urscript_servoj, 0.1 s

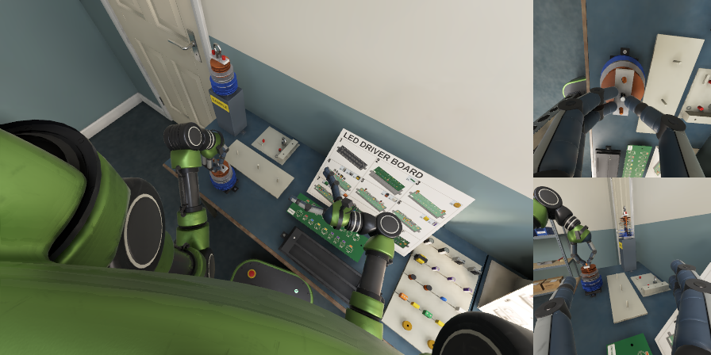R joints 4 -16 110 91 -102 4, 418 -12 221, 53 85 0, 85 -53 0, 126, tips 0 -75 146, 12 74 147, -12 74 147. L joints 24 -6 130 25 -91 145, 425 324 160, 0 1 -100, 95 -32 0, 8, tips 0 12 144, 12 -14 146, -12 -14 146. Torso joints 662. Camera 92 21 848, 43 15 -89, 33 -94 0
servoj([0.0647, -0.2748, 1.9210, 1.5864, -1.7747, 0.0754]) # right
rq_move(0) # right
set_thumb([0.000, -0.075, 0.146]) # right
set_index([0.012, 0.074, 0.147]) # right
set_middle([-0.012, 0.074, 0.147]) # right
servoj([0.4192, -0.1096, 2.2634, 0.4421, -1.5944, 2.5382]) # left
rq_move(238) # left
set_thumb([0.000, 0.012, 0.144]) # left
set_index([0.012, -0.014, 0.146]) # left
set_middle([-0.012, -0.014, 0.146]) # left
set_torso([0.662])

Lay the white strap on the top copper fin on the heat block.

rq_move(214) # left
set_thumb([0.000, 0.020, 0.145]) # left
set_index([0.012, -0.019, 0.147]) # left
set_middle([-0.012, -0.019, 0.147]) # left
